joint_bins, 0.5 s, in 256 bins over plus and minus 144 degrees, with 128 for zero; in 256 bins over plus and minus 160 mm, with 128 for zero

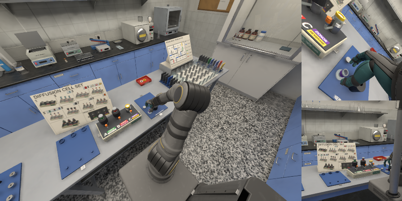R joints 83 24 45 127 49 12 -91, 406 -194 64, 0 0 -100, 100 1 0, 50, tips 13 8 105, 18 71 106, 4 71 105. Torso joints 575. Base. Camera 2 109 697, 54 -42 -73, -61 -79 0

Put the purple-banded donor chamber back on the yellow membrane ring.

128 131 128 128 128 125 127 129 128 132 128 127 125 128 128 124 128 128 128 128 128
